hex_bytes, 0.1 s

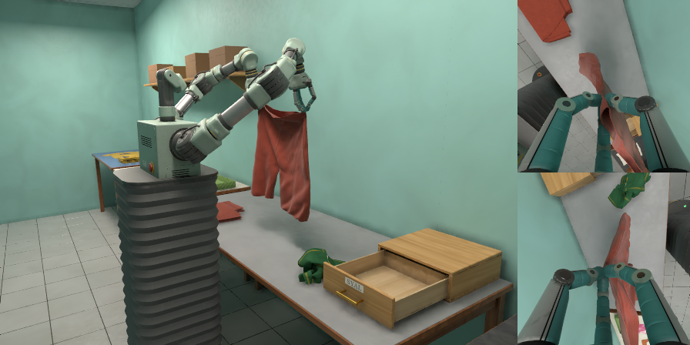R 189 59 1593, 21 97 14, -95 17 25, 0, tips 0 -7 142, 8 3 143, -6 2 142. L 3 55 1896, 21 97 15, 78 -25 58, 1, tips 0 10 143, 6 -5 142, -7 -4 141. Base. Camera 691, 0 20 98, 100 3 0

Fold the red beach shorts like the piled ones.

7FA83B7DC80C8007FECD38008008008008008008008008008327DC7E77F97F77FED188008008008008008008008008007F1811800
